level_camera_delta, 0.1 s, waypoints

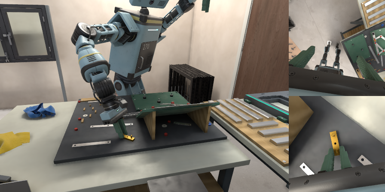R -92 413 591, 33 93 -17, -46 0 -89, 16. L 381 -111 1162, 0 100 0, -47 0 -88, 110. Base. Camera 445, 0 38 93, 100 0 0

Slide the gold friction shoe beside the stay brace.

R452500514500499500485 L500500500500500500500 B500500500
